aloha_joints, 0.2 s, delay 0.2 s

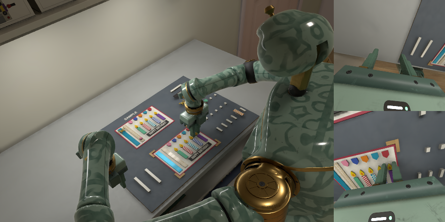R joints 61 34 -65 113 107 -128 131, 425 -135 20, 0 0 -100, -27 -96 0, 16. L joints 96 53 -90 104 121 -106 69, 494 270 109, 0 0 -100, -26 -96 0, 60. Torso joints 284. Base. Camera 35 591 893, 43 -60 -67, -85 -51 -8
[1.679, 0.932, -1.573, 1.818, 2.114, -1.853, 1.207, 0.54, 1.062, 0.587, -1.141, 1.977, 1.868, -2.238, 2.281, 0.14, 0.284, 0.000, 0.000, 0.000]

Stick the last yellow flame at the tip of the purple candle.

[1.680, 0.932, -1.573, 1.818, 2.114, -1.853, 1.207, 0.54, 1.077, 0.589, -1.146, 1.982, 1.884, -2.241, 2.293, 0.14, 0.284, 0.000, 0.000, 0.000]
